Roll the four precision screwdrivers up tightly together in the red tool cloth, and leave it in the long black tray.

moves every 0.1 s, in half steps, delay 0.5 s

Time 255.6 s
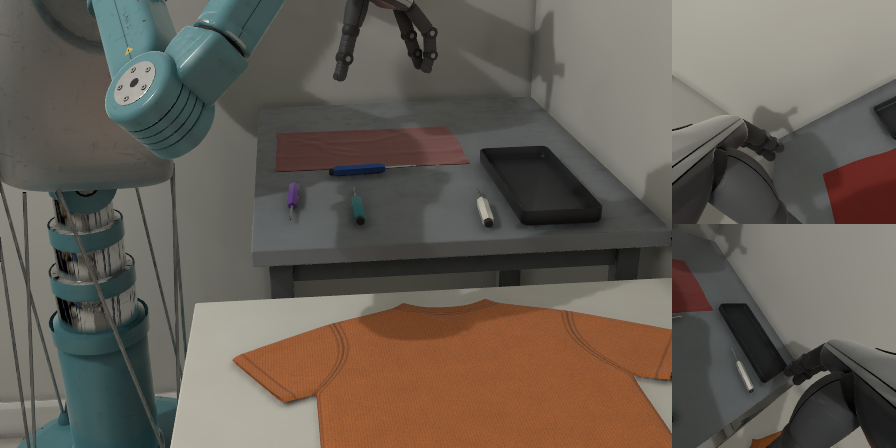C522 R513560538500600500590500543096t515488623i521606624m504606625e450559493 L512541654500600500410500457096t515512623i521394624m504394625e444512698

hold
B499496497
B496487488
B491475476
B487463465
B483453457
B480447451
B478443447
B478442446
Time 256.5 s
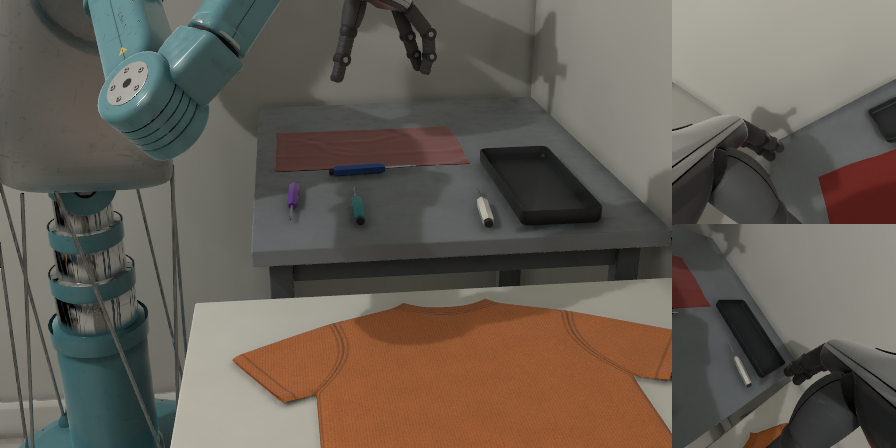C522 R512559532500600500591500541096t515488623i521606624m504606625e449559490 L514541648500600499409500459096t515512623i521394624m504394625e446512695

B479444447
B481449451
B484457459
B487467468
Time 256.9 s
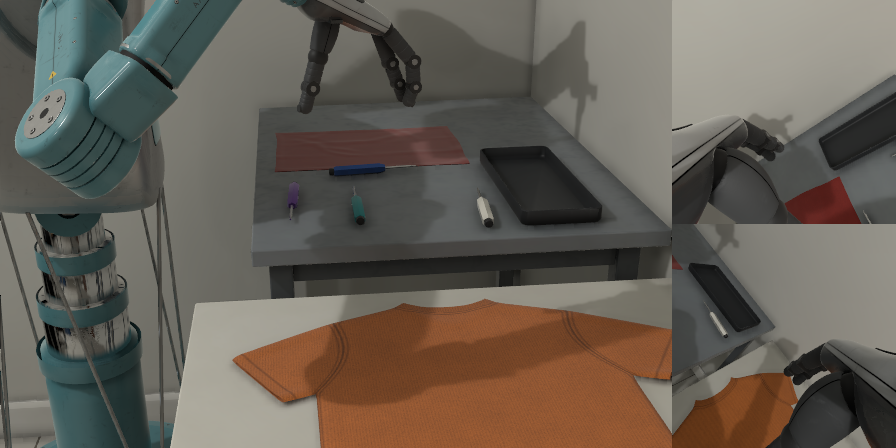C522 R502560493500600500596500528096t515488623i521606624m504606625e435559463 L520541607500600500404500472096t515512623i521394624m504394625e458512667

B492478479
B497490490
hold
hold
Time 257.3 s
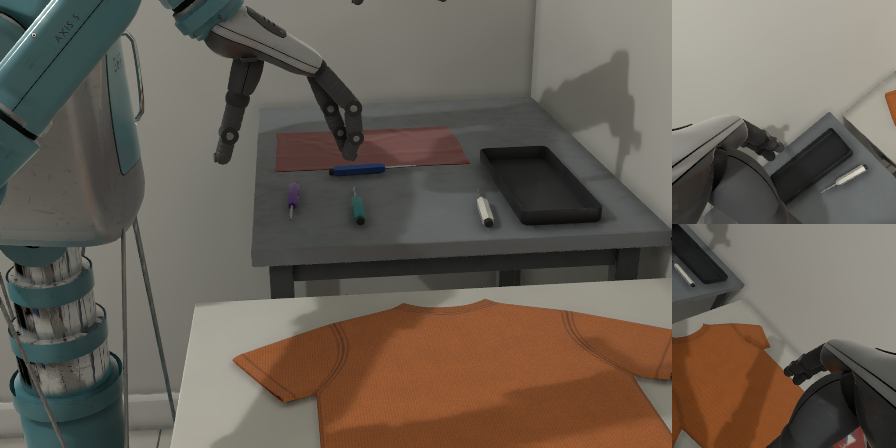C522 R484560451500600501599500513096t515488623i521606624m504606625e413559431 L520541561500600500401500487096t515512623i521394624m504394625e469512628

hold
hold
hold
hold
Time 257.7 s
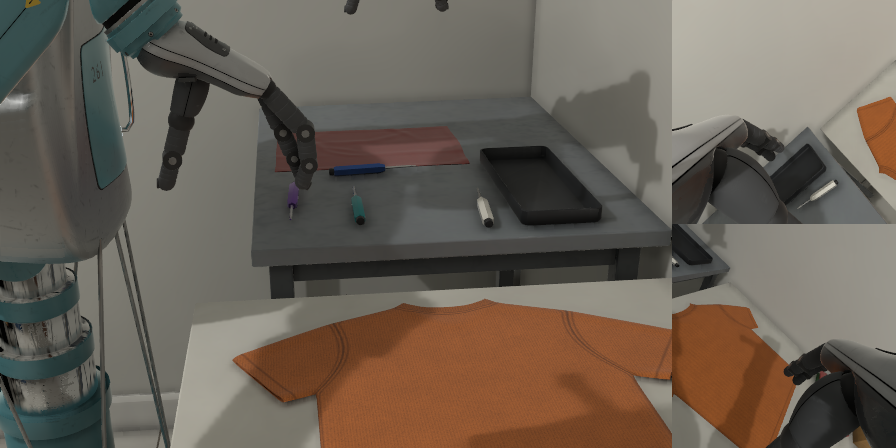C522 R476560437500600501600500507096t515488623i521606624m504606625e402559418 L518541545500600500400500492096t515512623i521394624m504394625e471512611

L479534526t500499500i500501500m500502500
L456568547500502500500t500493501i500507501m500507500
L448586561t500489501i500512501m500512500
L448586561500502500500t500485501i500514501m500512500
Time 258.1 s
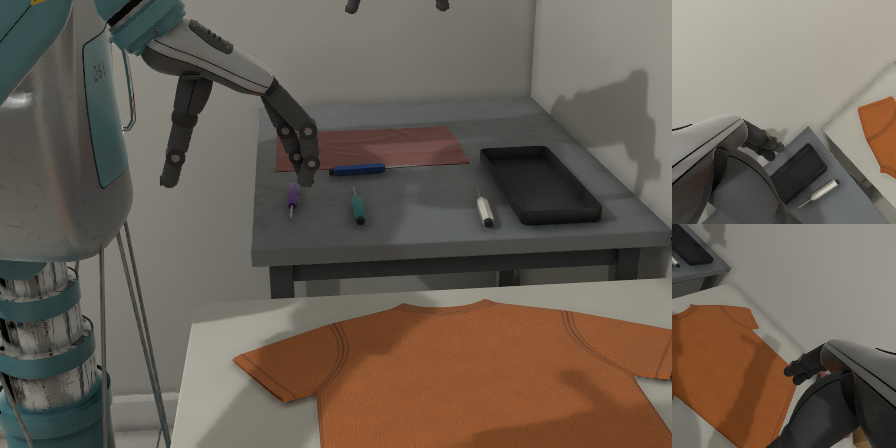C522 R477560438500600500600500508096t515488623i521606624m504606625e402559419 L518541546500600500400500492096t515512623i521394624m504394625e471512612

L449584558t500487500i500512500m500512500e484548574
L449584558501502502500t500488500i500511500m500512500e478542570
L447584559501504502500t500487500i500511500m500512500
L447584559t500489500i500511500m500512500
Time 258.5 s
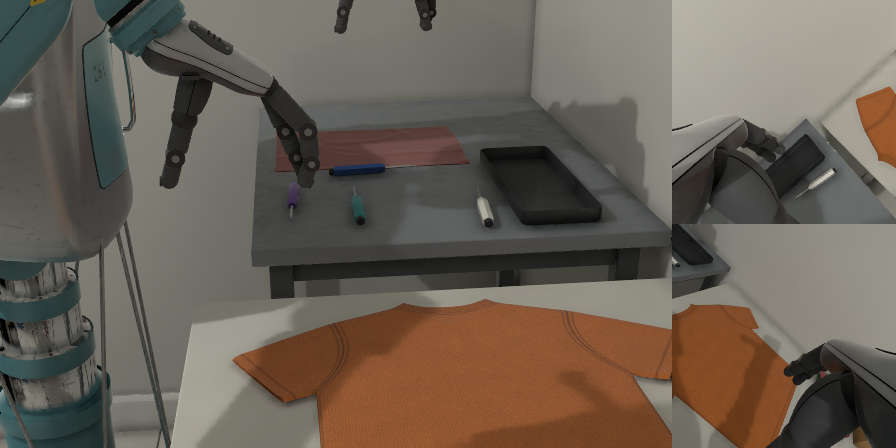C522 R477560438500600500600500508096t515488623i521606624m504606625e402559419 L513550552501600500400500493094t515508624i521399625m504398625e471516619

L447584559501502502500t500495500i500502500m500501500
L449584556501502502500t501484498i500509499m500504499
L449584558t500499500i500502500m500503500e455540558
L449584558501502502500t500494499i500507499m500505499e451538557
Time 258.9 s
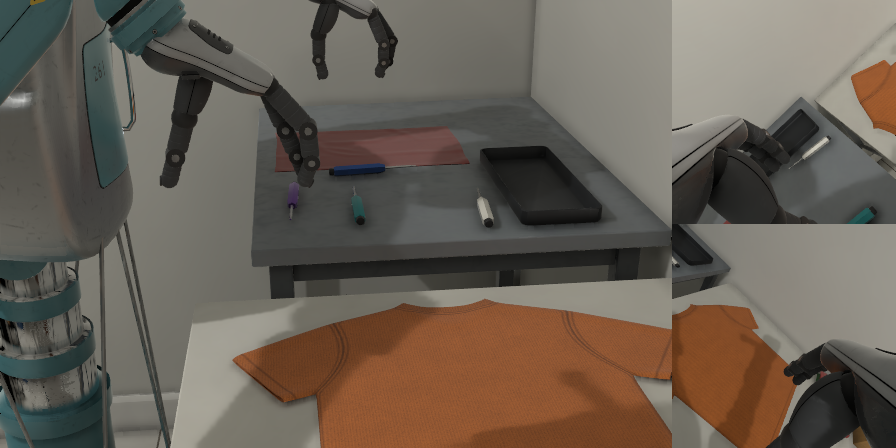C522 R477560438500600500600500508096t515488623i521606624m504606625e402559419 L502568565501600499400501495062t515491624i521415626m504414625e468527635

L447584559t499505500i500499500m500502500e445538557
L450578556500502500500t499503500e441536552
L469548535
L489518512
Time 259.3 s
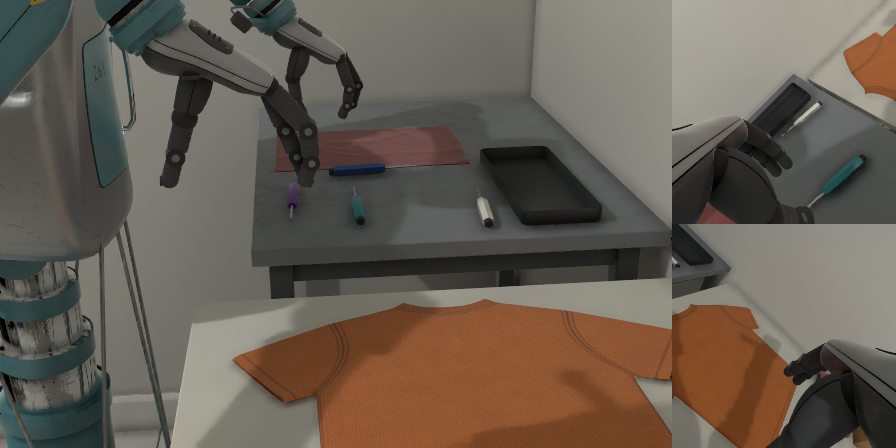C522 R477560438500600500600500508096t515488623i521606624m504606625e402559419 L490586577500600500400500496040t516478624i521425625m504421625e460537649

hold
hold
hold
hold
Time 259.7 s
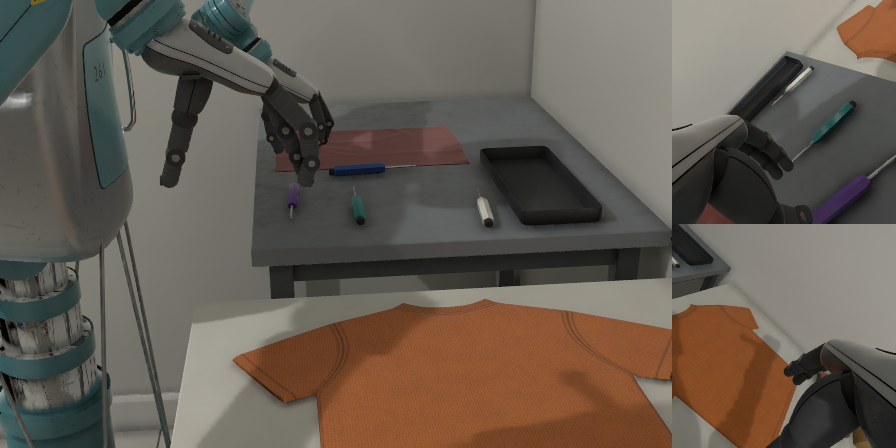C522 R477560438500600500600500508096t515488623i521606624m504606625e402559419 L481601588500600500400500498040t515480624i521426625m504424625e449545660

hold
L503500501
hold
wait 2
L504532499500502500500
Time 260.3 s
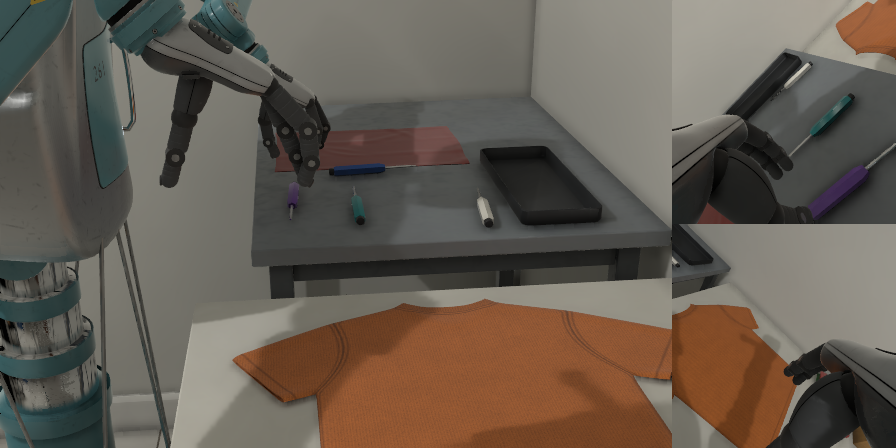C522 R477560438500600500600500508096t515488623i521606624m504606625e402559419 L480603589500600500400500498042t515481624i521425625m504424625e447546662

L510562497
L508566498500502500500
L506548498
L502534499e500510494
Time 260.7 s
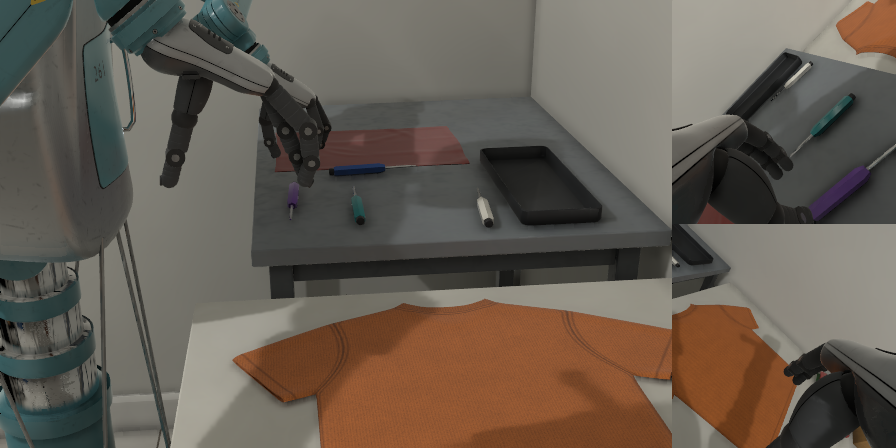C522 R477560438500600500600500508096t515488623i521606624m504606625e402559419 L480603590500600500400500498042t515481624i521425625m504424625e447546662

L500528500500500500500
L500526500
L500524500
L498518501
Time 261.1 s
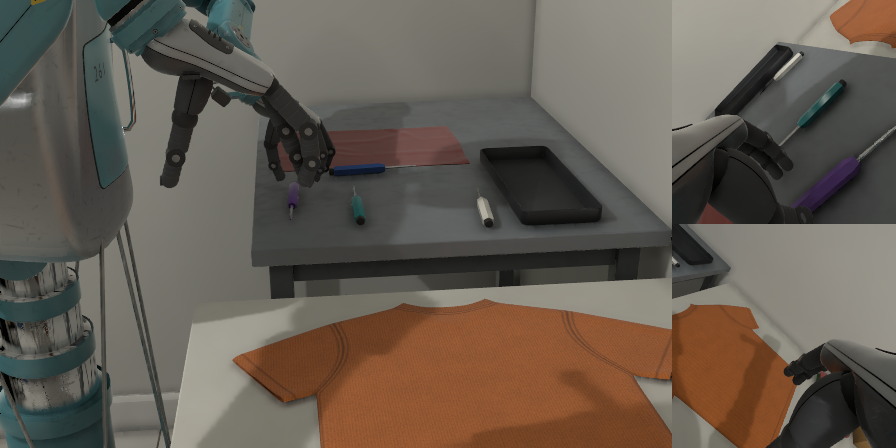C522 R477560438500600500600500508096t515488623i521606624m504606625e402559419 L481613589500600500400500499042t515481624i521425625m504424625e446551661

Lt501500501i500498501
hold
Li501497501m500500501
L497516503t502499501
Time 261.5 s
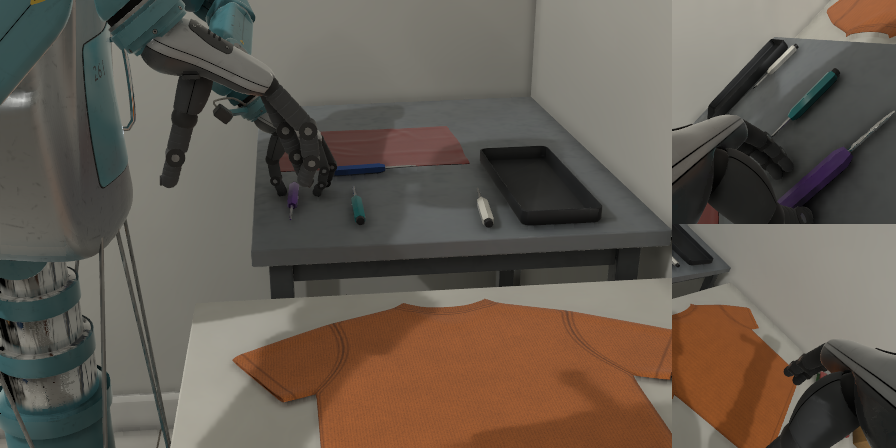C522 R477560438500600500600500508096t515488623i521606624m504606625e402559419 L482619589500600500400500499042t515482624i521426625m504424625e446553660

L497510503
L498502501t501497500i500502500m500503500
L498500501t501494500i500505500m500505500
Lm500505500
Lt500495500i500506500m500505500
Lt500495500i500506500m500505500
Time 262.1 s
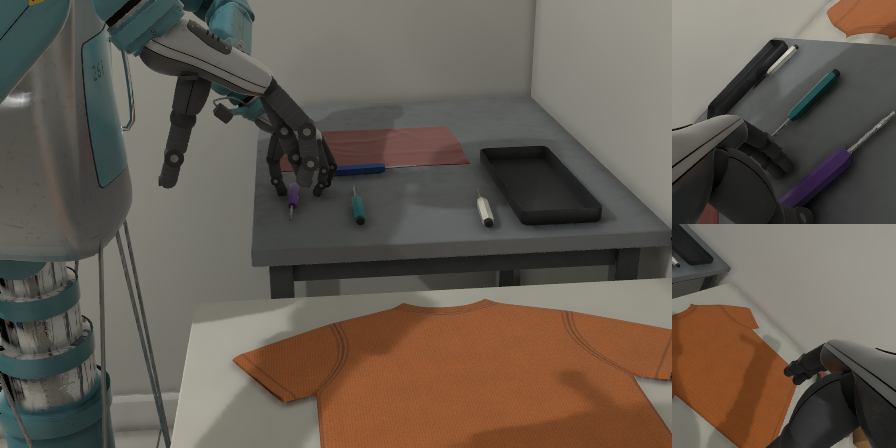C522 R477560438500600500600500508096t515488623i521606624m504606625e402559419 L482619589500600499400500499042t514482625i521426625m504424625e445553660

Lt500495500i500506500m500505500
Lt500495500i500506500m500505500
Lt500494500i500506500m500505500
Lt500494500i500506500m500505500
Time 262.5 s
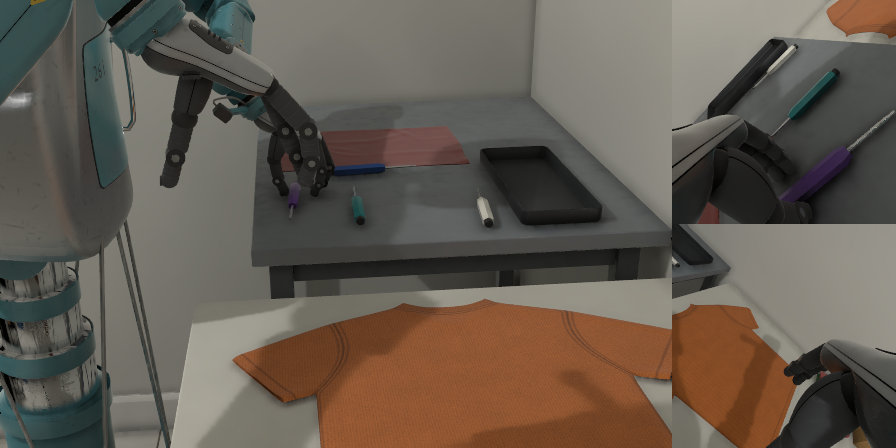C522 R477560438500600500600500508096t515488623i521606624m504606625e402559419 L481619589500600500400500499034t515477625i521429626m504428625e445553660

Lt500494500i500506500m500505500
Lt500498500i500501500m500505500
Lt500495499i500503499m500501500
Lt500491497i500505498m500501499
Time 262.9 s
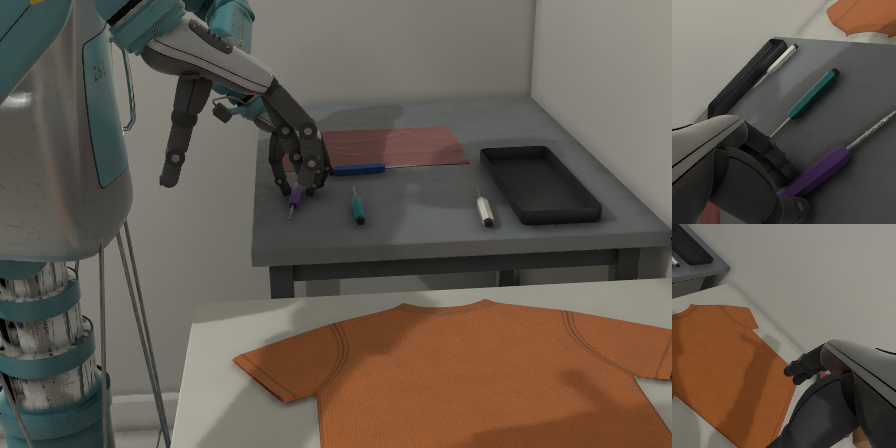C522 R477560438500600500600500508096t515488623i521606624m504606625e402559419 L481619589500600500400500499021t516472625i521437626m504435625e445553660

Lt500488496i499507497m500502498
Li499507498
hold
Lt501490498
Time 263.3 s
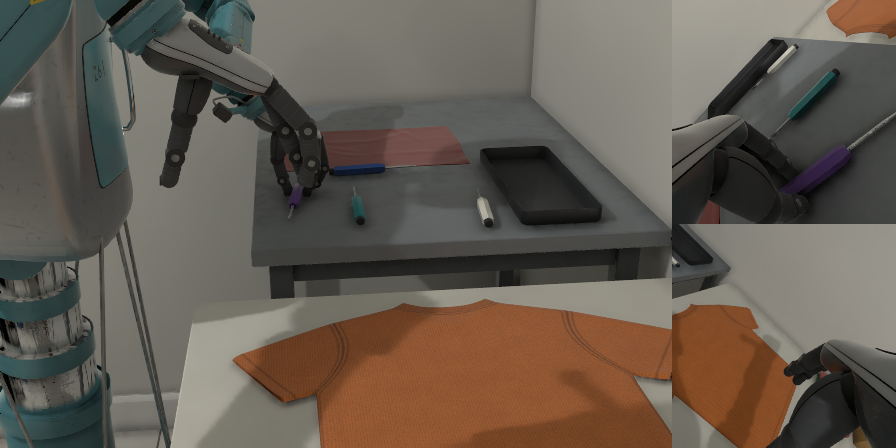C522 R477560438500600500600500508096t515488623i521606624m504606625e402559419 L481619589500600500400500499015t515470626i521440626m504439626e445553660

Lm500503499
hold
L500498500
L500476500
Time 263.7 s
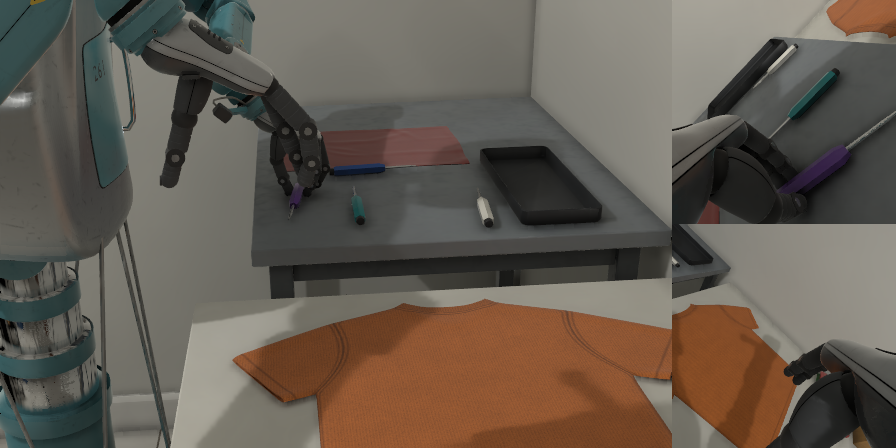C522 R477560438500600500600500508096t515488623i521606624m504606625e402559419 L481619589500600500400500499014t515469625i521441626m504439625e445553660

L501452502
L502434514e499460517
L505434530
L508456565
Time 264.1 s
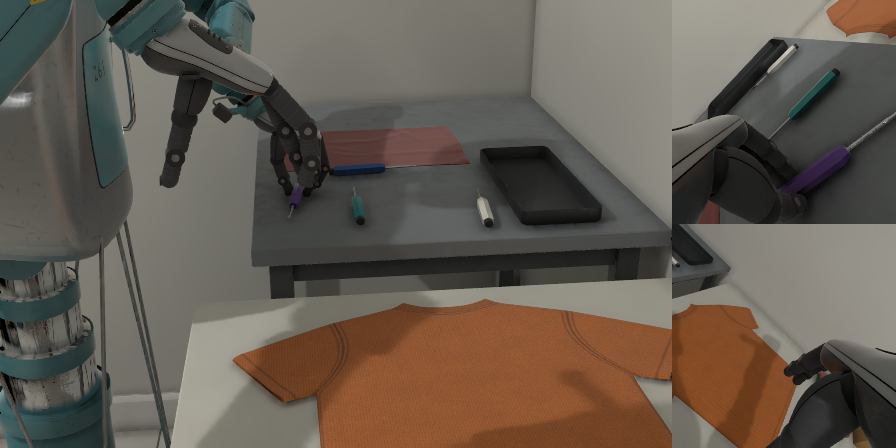C522 R477560438500600500600500508096t515488623i521606624m504606625e402559419 L481619589500600500400500499014t515469625i521441626m504439625e445553660

L511482595500498500500
L513494613
L514498617500498500500
L514500617
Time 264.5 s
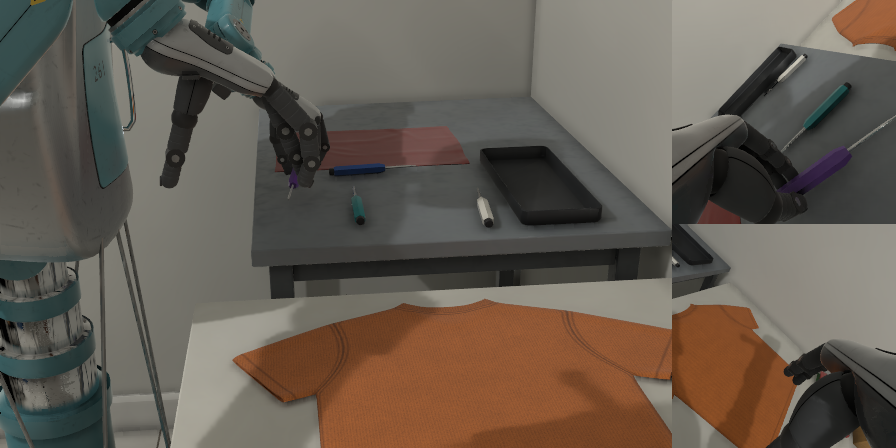C522 R477560438500600500600500508096t515488623i521606624m504606625e402559419 L482611590500600500400500499014t515469625i521441626m504439625e445549662

L514500617500498500500
L514500617500496500500
L511500616
L511500616
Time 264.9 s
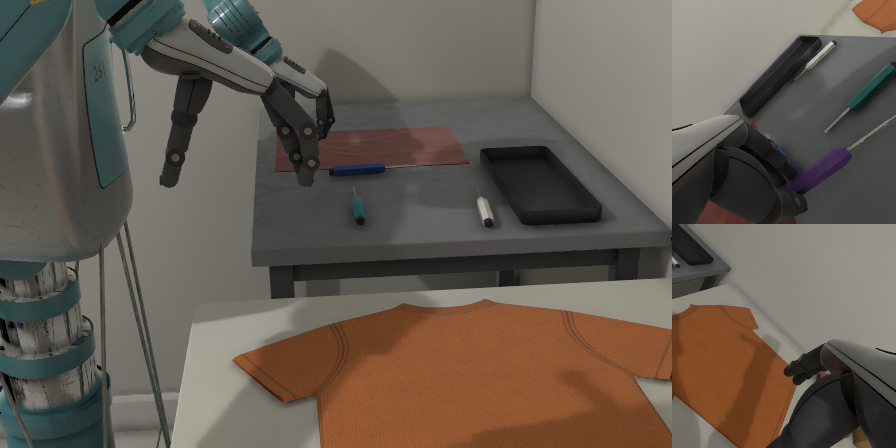C522 R477560438500600500600500508096t515488623i521606624m504606625e402559419 L484605608500600500400500499014t515469625i521441626m504439625e431541674

L513500615502498499500
L514500617
L512500610500498500500
L507500569500498500500
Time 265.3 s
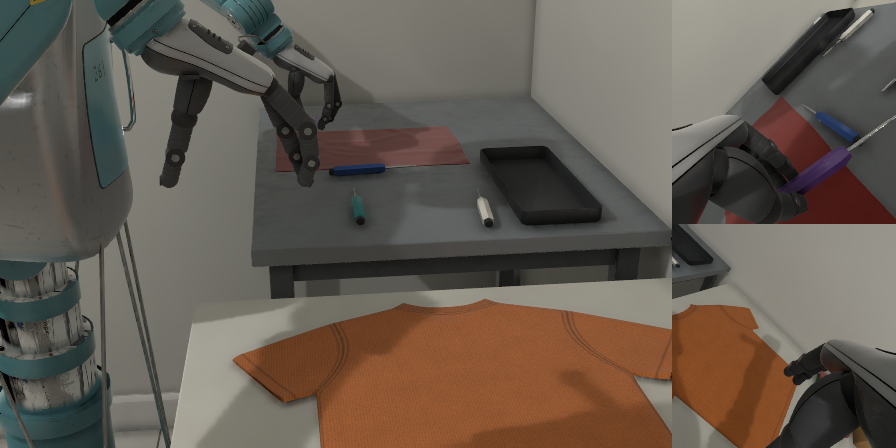C522 R477560438500600500600500508096t515488623i521606624m504606625e402559419 L487605636500600500400500497014t515469625i521441626m504439625e412535681

L503500524
hold
hold
hold
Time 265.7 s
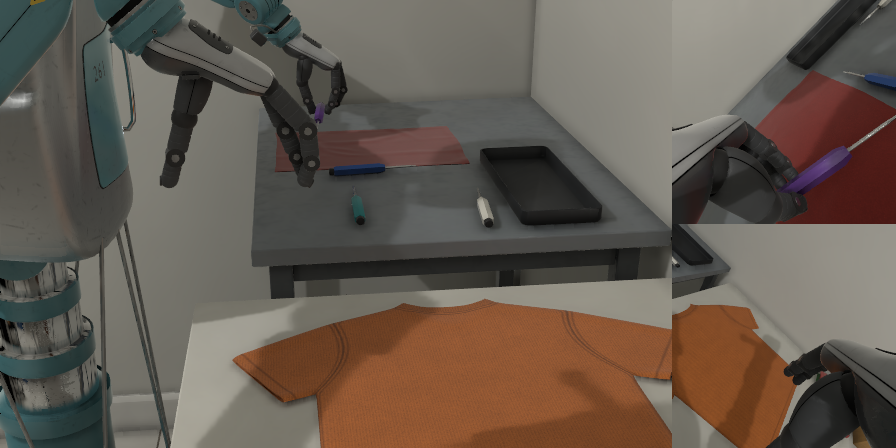C522 R477560438500600500600500508096t515488623i521606624m504606625e402559419 L489604660500600500400500496014t515469625i521441626m504439625e401532683

hold
L499500498
hold
hold
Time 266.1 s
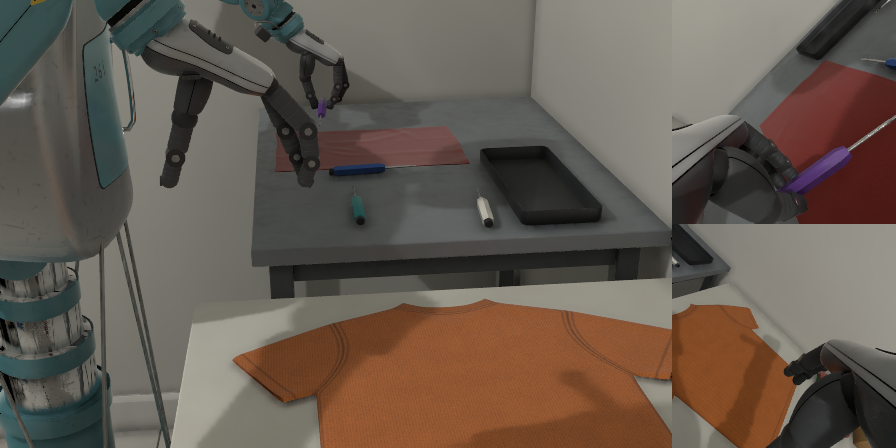C522 R477560438500600500600500508096t515488623i521606624m504606625e402559419 L490604666500600500400500495014t515469625i521441626m504439625e400531683

hold
L505526496
L511552494
L511558494
L510550497e529510497
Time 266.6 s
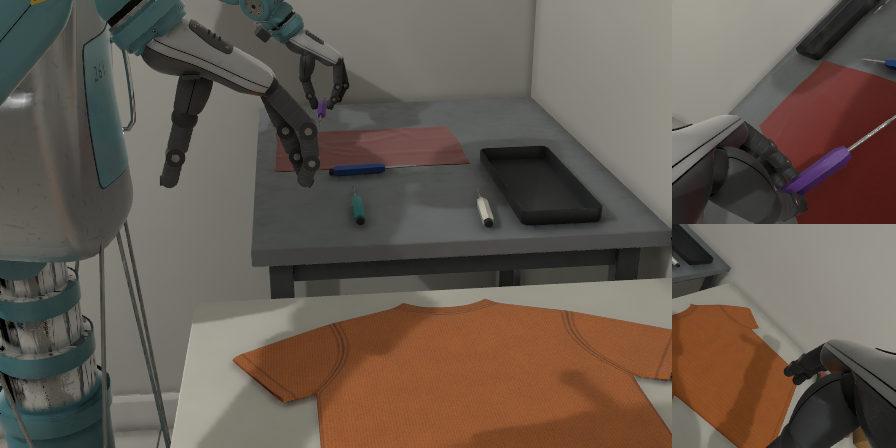C522 R477560438500600500600500508096t515488623i521606624m504606625e402559419 L490604666500600500400500495014t515469625i521441626m504439625e400531683

L504538499
L502526499t501493498i500506498m500502499
L499516498t500498500i500502500m500501500
L500506500t500501500i500499500m500499500
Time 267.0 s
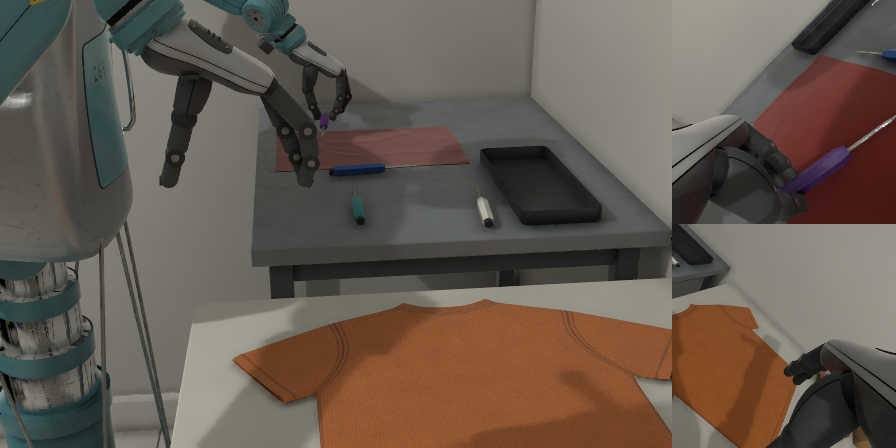C522 R477560438500600500600500508096t515488623i521606624m504606625e402559419 L491611665500600500400500495014t515469625i521441626m504439625e403533683

Lt500501500i500498500m500498500
Lt500501500i500497500m500498500
Lt500502500i500497500m500497500
Lt500504500i500495500m500497500
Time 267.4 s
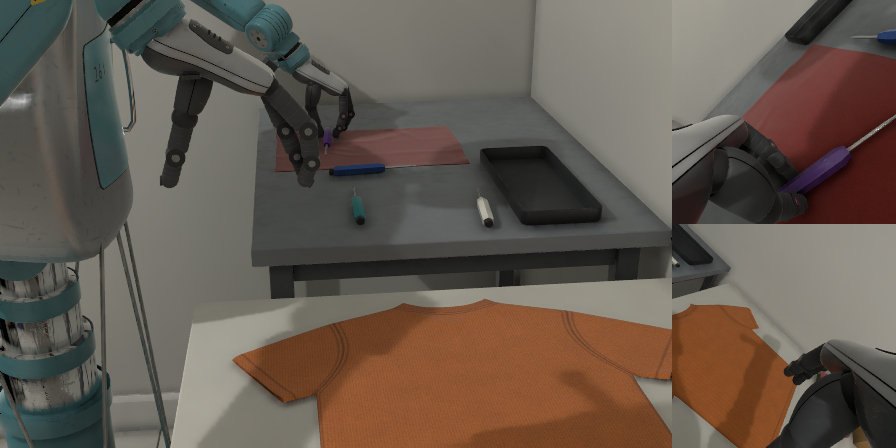C522 R477560438500600500600500508096t515488623i521606624m504606625e402559419 L492619665500600500400500495014t515469625i521441626m504439625e407535682

Lt500504500i500495500m500499500
Lt501503499i500493500
Lt501501499
Lt501500499
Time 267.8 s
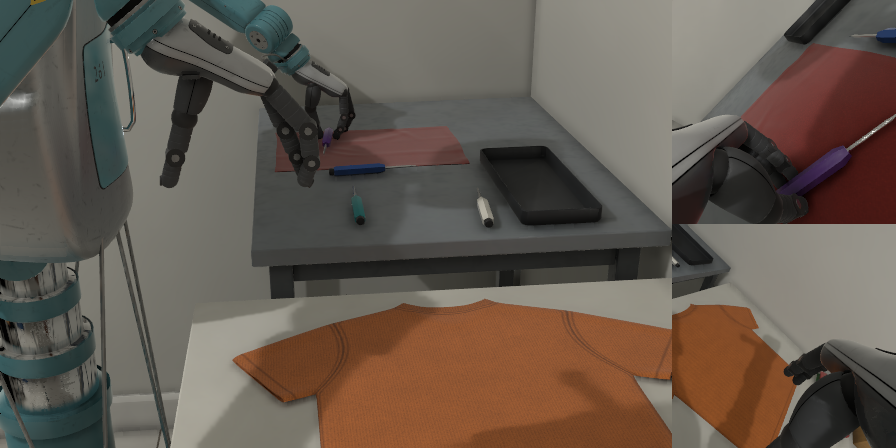C522 R477560438500600500600500508096t515488623i521606624m504606625e402559419 L492619665500600500400500495018t515471625i521439626m504437626e408535682

Lt500498500i500499500
Lt500496499i500502499m500501499
Lt500493499i500505499m500503499
Lt500493499i500506499
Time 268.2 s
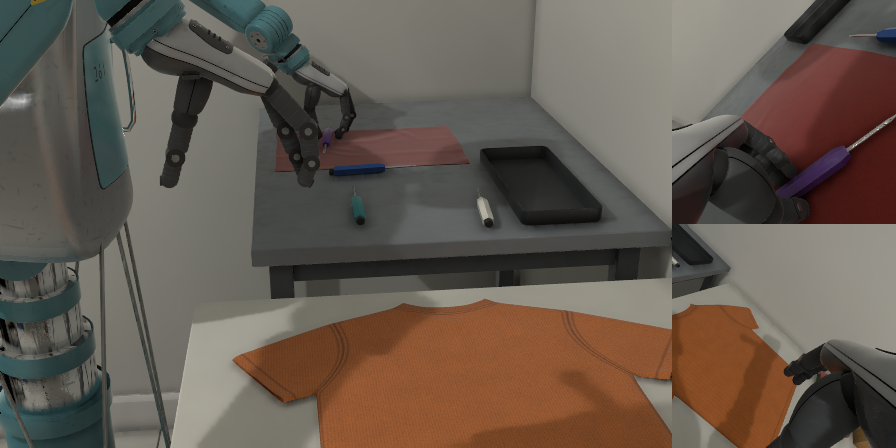C522 R477560438500600500600500508096t515488623i521606624m504606625e402559419 L492619665500600500400500495023t515473625i521435626m504435626e408535682

Lt500495499
Lt500496499m500502499
L501500502t500497500m500502500
Lt500499500i500501500
Lt499500500
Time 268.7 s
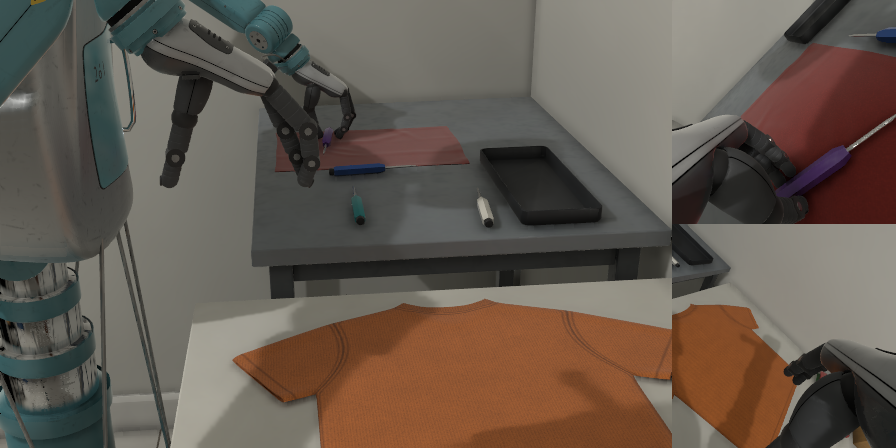C522 R477560438500600500600500508096t515488623i521606624m504606625e402559419 L492619665500600500400500495020t515470624i521435625m504436625e408535682

hold
hold
L500470500t500501500i500499500m500501500
L501440497t500504500i500496500m500497500
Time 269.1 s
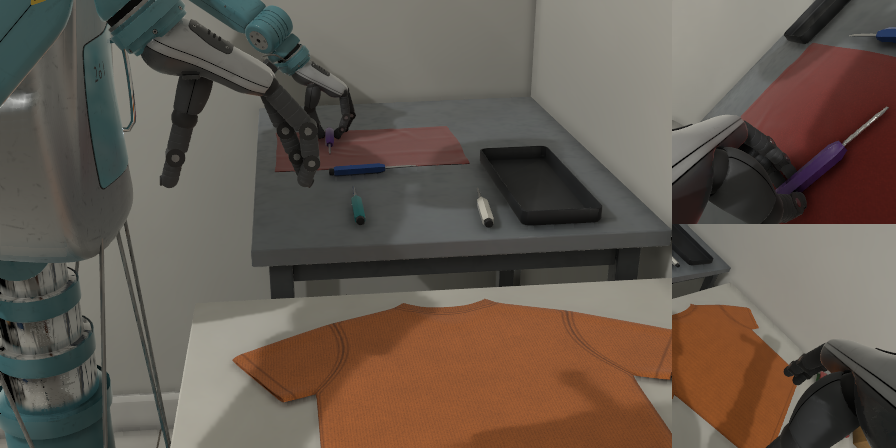C522 R477560438500600500600500508096t515488623i521606624m504606625e402559419 L492619665500600500400500495015t516468623i521438625m504437625e408535682

L503426482t500507501i500492501m500492500
L506434460t500508501i500492501m500491500
L511458423
L516484392t500503500i500498500
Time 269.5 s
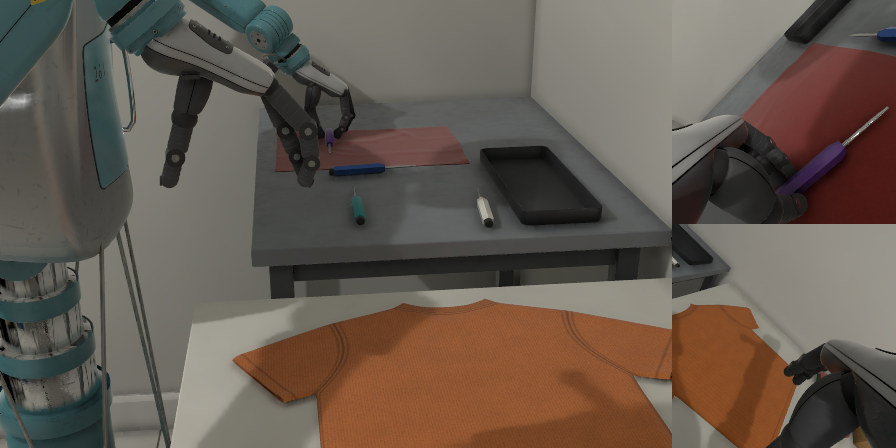C522 R477560438500600500600500508096t515488623i521606624m504606625e402559419 L492619665500600500400500495016t515469624i521438625m504438625e408535682

L520496376
L521498374e582512480
L520500376e590512472
L520498376e595516462
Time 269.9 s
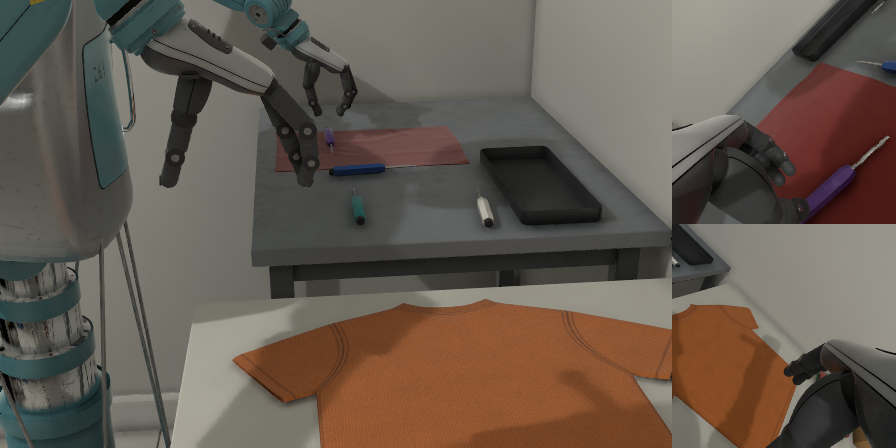C522 R477560438500600500600500508096t515488623i521606624m504606625e402559419 L493606661500600500400500495029t515475625i521431626m504431625e404532683

L518500377e596520453
L518498377e597522442
L518498377500498500500e596522432
L520498376e593520422
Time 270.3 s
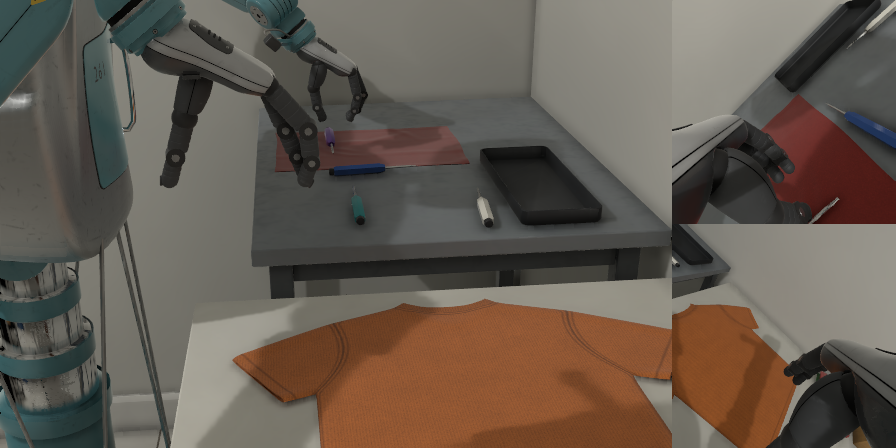C522 R477560438500600500600500507096t515488623i521606624m504606625e402559419 L497603637500600500400500495034t515478625i521429626m504429625e417535680

L520498376e587518412
L520498376e579516404
L518498377e571516398
L516498384e557514400
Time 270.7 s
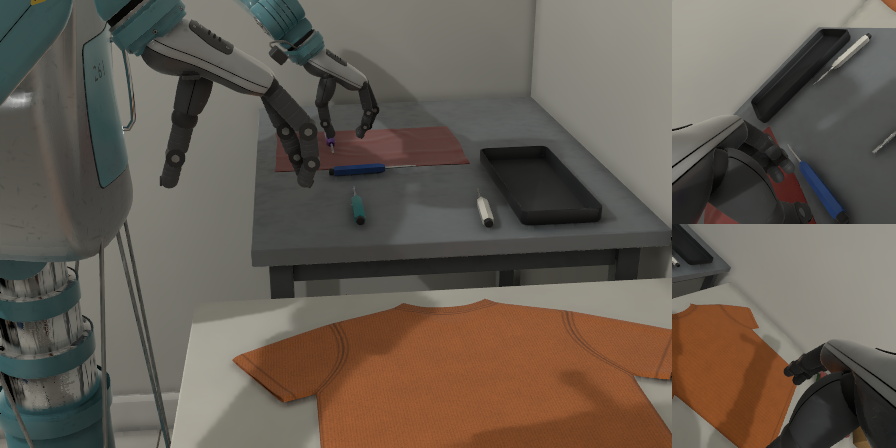C522 R477560438500600500600500508096t515488623i521606624m504606625e402559419 L501603611500600500400500495034t515478625i521429626m504428625e438538670

L510500426e532508435
hold
hold
hold
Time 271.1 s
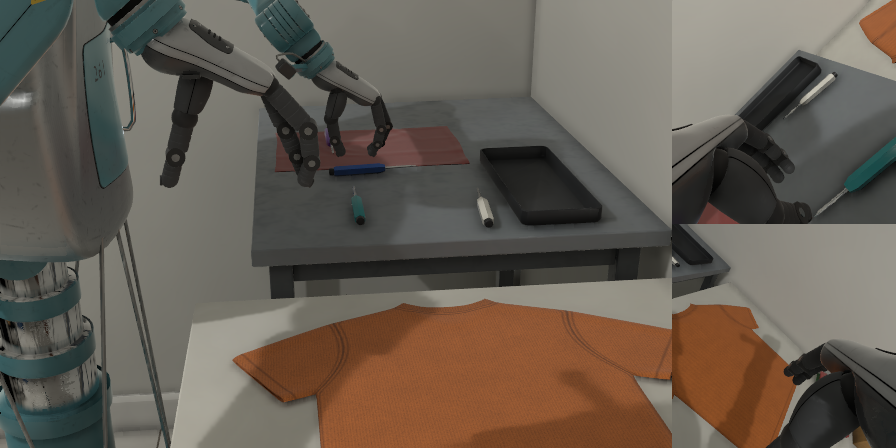C522 R477560438500600500600500507096t515488623i521606624m504606625e402559419 L505603588500600500400500494034t515478625i521429626m504428625e457542652

L500500500
hold
L497514490
L496544474
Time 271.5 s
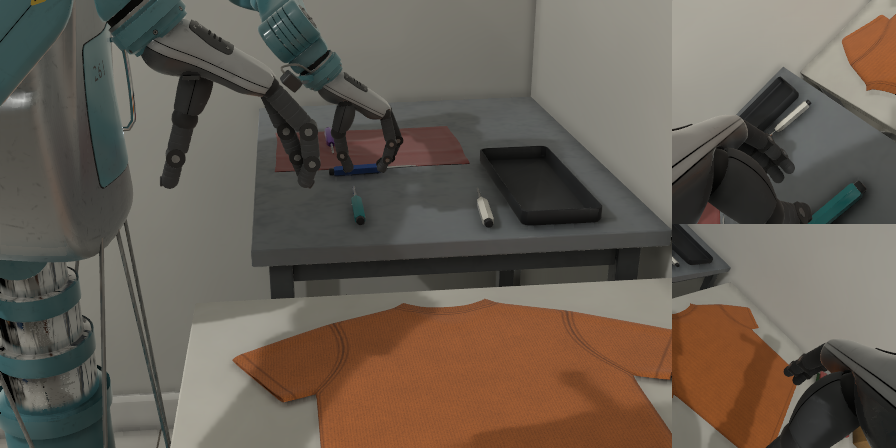C522 R477560438500600500600500508096t515488623i521606624m504606625e402559419 L507602568500600501400500494034t515478625i521429626m504428625e465544638

L494560468500502500500
L493558473
L497550484
L500542494e499518490
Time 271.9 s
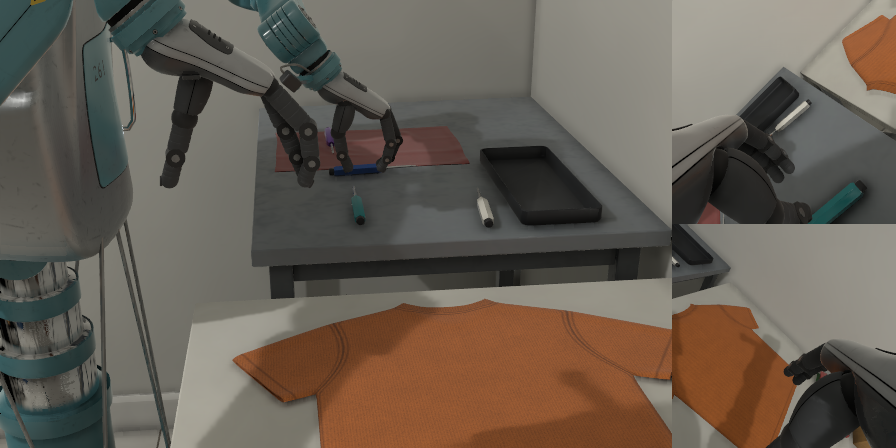C522 R477560438500600500600500508096t515488623i521606624m504606625e402559419 L507603569500600500400500494034t515478625i521429626m504428625e464544638

L499528498
L500512500
hold
hold
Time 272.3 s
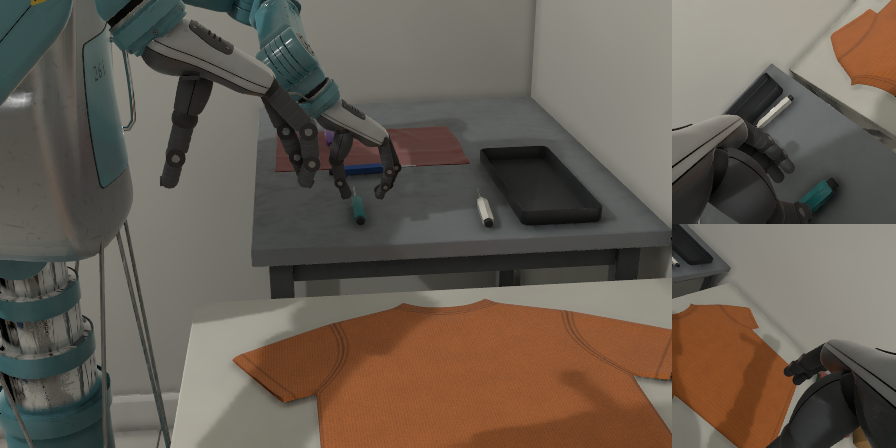C522 R477560438500600500600500508096t515488623i521606624m504606625e402559419 L506613563499600500400499495034t515478625i521429626m504428625e465551632

Lt500494500i500506500m500505500
hold
Lt500494500i500506500m500505500
Lt500495500i500506500m500505500
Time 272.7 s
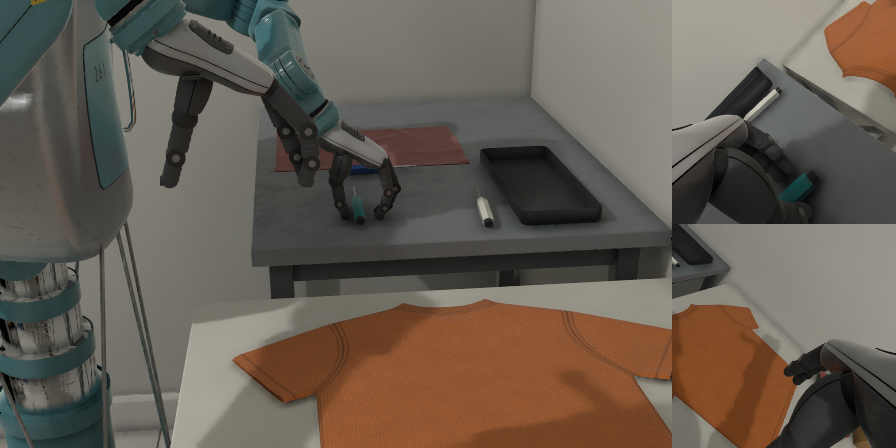C522 R477560438500600500600500508096t515488623i521606624m504606625e402559419 L506619562500600500400500495034t515478625i521429626m504428625e465554631

Lt500495500i500506500m500505500
Lt500495500i500506500m500505500
Lt500499500i500502500m500505500
Lm500505500
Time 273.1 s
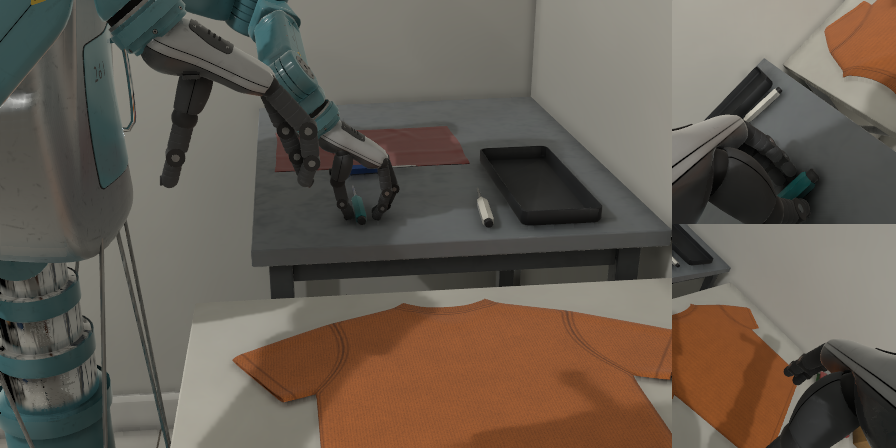C522 R477560438500600500600500508096t515488623i521606624m504606625e402559419 L506619562500600500400500495025t515473625i521434626m504433625e465554631

Lt500497499i500504499m500501500
Lt500492498i500506498m500500499
Lt501488497i500508498m500501499
Lm500502499
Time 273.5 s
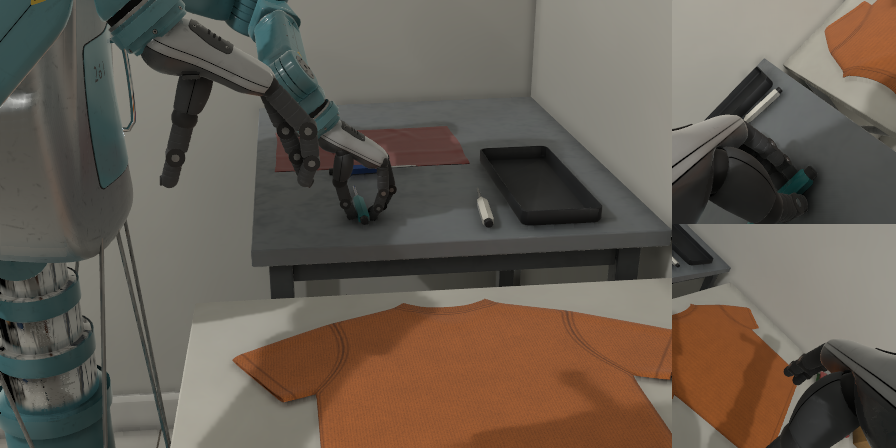C522 R477560438500600500600500508096t515488623i521606624m504606625e402559419 L506619562500600500400500495016t515469625i521439626m504438625e465554631

Lt501490497
hold
hold
L500478500
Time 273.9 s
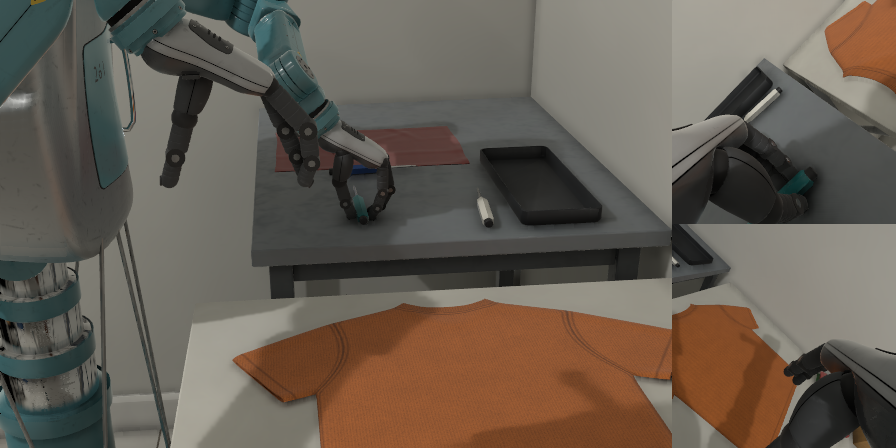C522 R477560438500600500600500508096t515488623i521606624m504606625e402559419 L506619562500600500400500495014t515469625i521440626m504439625e465554631

L498454501
L499436509
L495434523e500460532
L488452556e485464559
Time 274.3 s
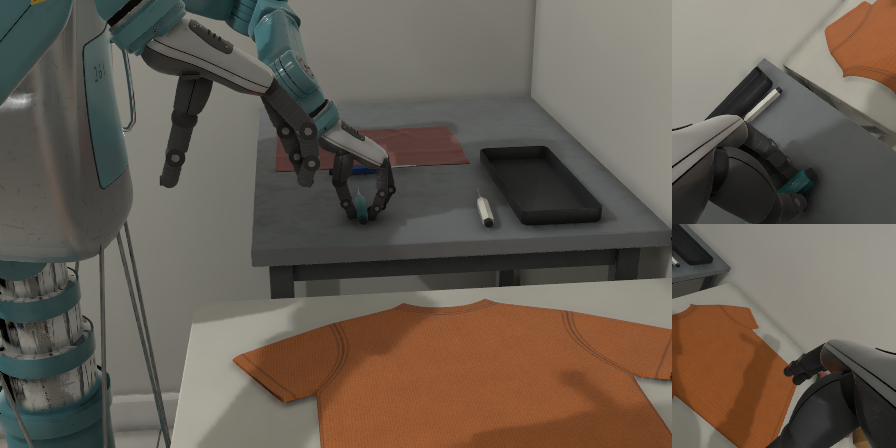C522 R477560438500600500600500508096t515488623i521606624m504606625e402559419 L506619562500600500400500495014t515468624i522440626m504439626e465554631

L479478586500500500500e466476584
L474496605e449486596
L476498608e440482595
L476500608t502491498m500503499
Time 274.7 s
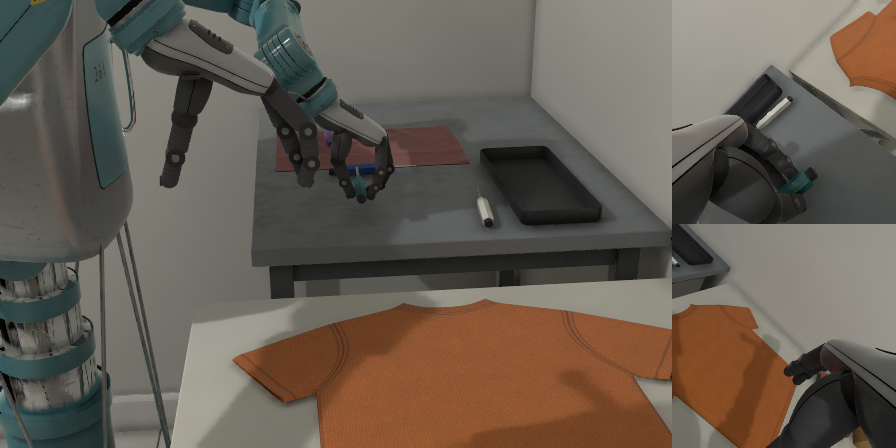C522 R477560438500600500600500508096t515488623i521606624m504606625e402559419 L506609564500600500400500495014t515468624i522440626m504439626e465550633

L475500607
L474502609
L474500609
L474500609e405474564
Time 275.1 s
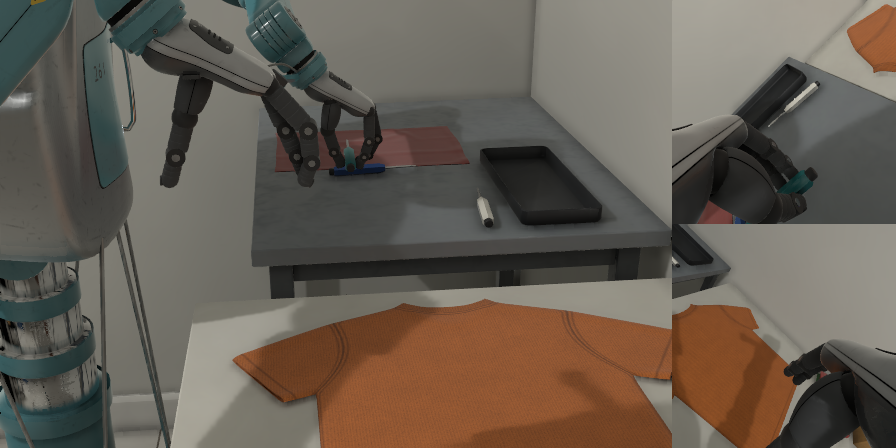C522 R477560438500600500600500508096t515488623i521606624m504606625e402559419 L501605582500600500400500495014t515468624i522440626m504439626e459544649

L475502607e406472553
L478510595
L481524579
L488546550
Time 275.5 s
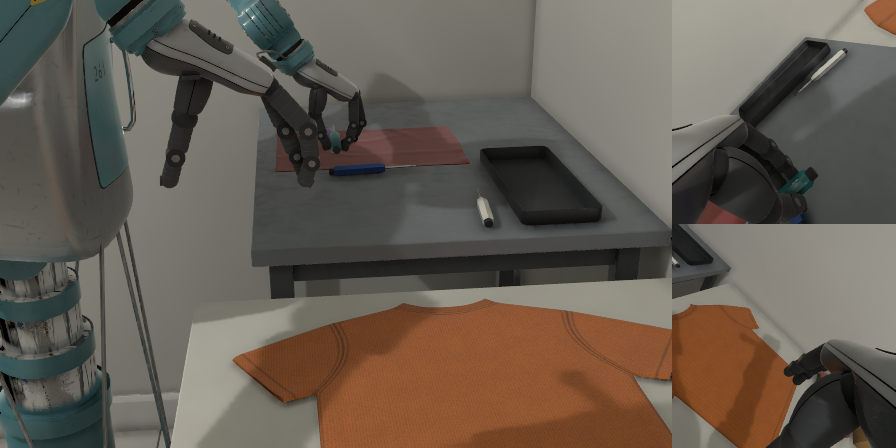C522 R477560438500600500600500508096t515488623i521606624m504606625e402559419 L497605602500600500400500495014t515469625i522441626m504440625e442541667

L496560522
L499558504
L500544500500500500500t502493498i499505498
L500522500t501498500i500502500m500501500
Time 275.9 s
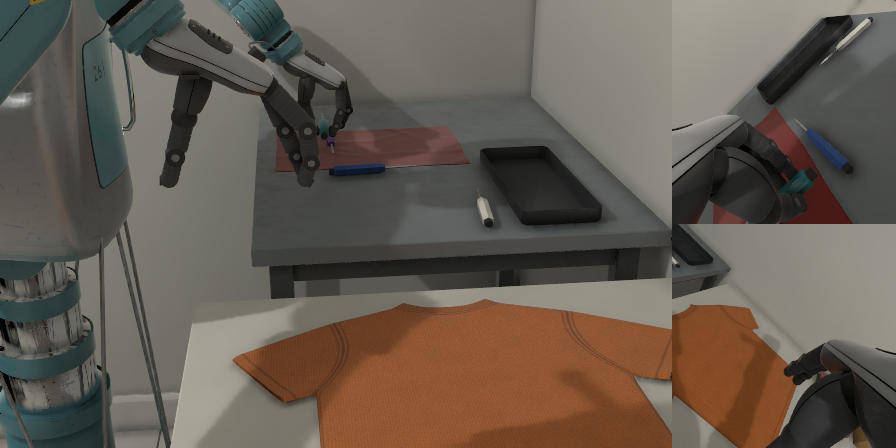C522 R477560438500600500600500508096t515488623i521606624m504606625e402559419 L491606626500600500400500495014t515469625i522441626m504440625e422536678

Lt500501500i500499500m500499500
Lt500501500i500499500m500498500
L500502500t500502500i500498500m500497500
Lt500502500i500497500m500497500
